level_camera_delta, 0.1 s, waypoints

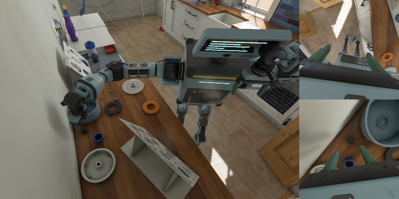R -406 751 507, -19 98 3, 16 0 99, 66. L 459 523 525, 0 100 0, -100 0 9, 110. Base. Camera 868, -1 73 68, 100 1 0

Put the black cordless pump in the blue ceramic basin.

R477519511499509502500 L500500500 B500500500
